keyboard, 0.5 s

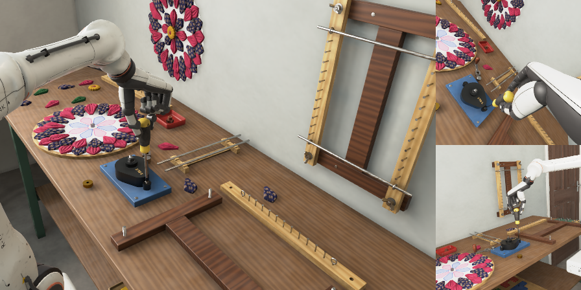R -172 497 934, 5 100 -1, 51 -2 86, 12, tips 22 42 176, 22 88 178, 9 64 89, -14 61 79, -31 59 73. Base. Camera 1524, 3 50 86, 100 -5 0

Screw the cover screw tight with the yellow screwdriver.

> d2 s2 e43 x12
